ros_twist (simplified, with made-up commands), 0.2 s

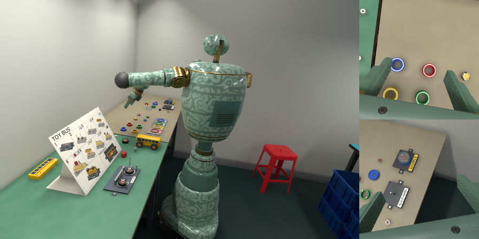R 749 -169 327, 64 3 -77, 4 -100 0, 110. L 383 462 189, 30 40 -87, 81 -59 1, 80. Base. Camera -1134 730 720, 85 -38 -37, -37 -92 12

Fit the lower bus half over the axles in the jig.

right_twist: {linear: {x: 0.000, y: 0.000, z: 0.000}, angular: {x: 0.00, y: 0.00, z: 0.00}}
right_gripper: {position: 0.110}
left_twist: {linear: {x: -0.079, y: 0.190, z: -0.060}, angular: {x: -0.05, y: 0.03, z: 1.08}}
left_gripper: {position: 0.080}
cmd_vel: {linear: {x: 0.000, y: 0.000}, angular: {z: 0.00}}
